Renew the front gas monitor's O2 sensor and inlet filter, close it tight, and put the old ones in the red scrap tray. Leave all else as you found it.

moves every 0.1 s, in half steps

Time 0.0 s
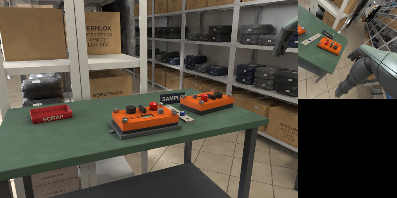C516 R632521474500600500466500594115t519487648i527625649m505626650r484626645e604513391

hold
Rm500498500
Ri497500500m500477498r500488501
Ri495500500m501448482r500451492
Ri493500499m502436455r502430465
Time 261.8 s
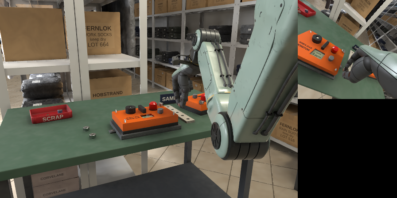C516 R529565467500600501470500595005t519540648i521574650m508554576r487551568e547553367

R480498490
R487506495
R494506498
hold
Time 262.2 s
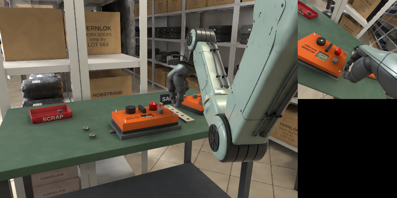C516 R526565465500600500469500595005t519540648i521574650m508554576r487551568e546554366

hold
hold
hold
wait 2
R491512496500498500500
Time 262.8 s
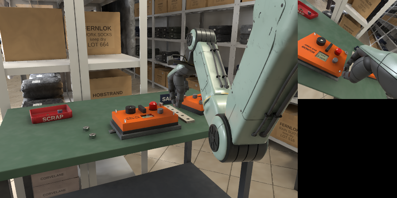C516 R526565465500600500469500595005t519540648i521574650m508554576r487551568e546554366

R483524495
R488526497
R496520499
hold
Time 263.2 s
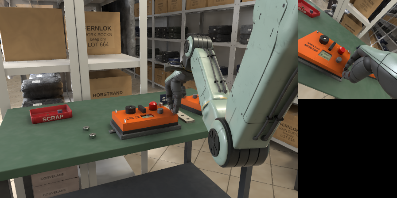C516 R524570465500600500469500595005t519540648i521574650m508554576r487551568e546555363

R500502500
R500500500
hold
hold
R500506500
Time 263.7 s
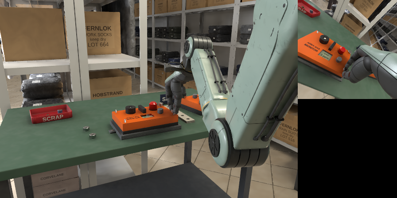C516 R524571465500600500469500595005t519540648i521574650m508554576r487551568e546555363

R500510500t501509498i501491497r500501500
R500508500t500503499i500497499
Rt500501500i500501500r500499500
Rt500500499r500499500
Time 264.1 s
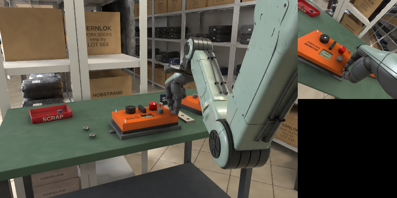C516 R524572465500600500469500595007t519538649i521575650m508554576r487551568e546555362

R504502501t500499500i500501500
R520500499i500501500
R534496501
R523496513
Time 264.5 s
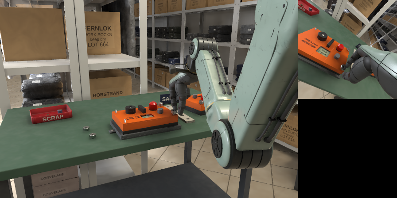C516 R528572465500600500469500595008t519537649i521576650m508554576r487551568e547555362

R496498522m500500502r500499502
R458500507m500499506r500499506
R436502483m500499504r500498509
R456500470m500499508
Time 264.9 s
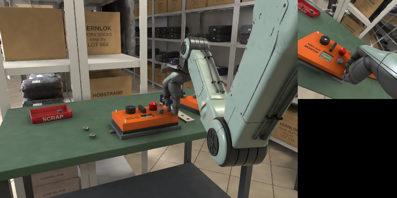C516 R520572465500600500468500595012t517534649i521576650m508553581r487549575e545555364

R491498473t506506499
R539500494t502502500m500500506r500500502
R564502517t501500500r500500502
R543502528t500499500m499500503r500500502
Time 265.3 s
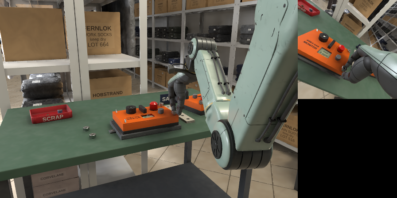C516 R528572465500600500469500595008t520537649i521577650m508552588r487548578e547556362

R505500526
R459498505
R436500483
R455500472
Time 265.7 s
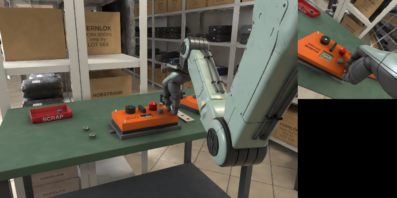C516 R520571465500600500468500595012t518533649i521576650m508552589r487548579e545555363

R493500474t504506500
R539500494t501502500
R565500515
R543500528r500500501
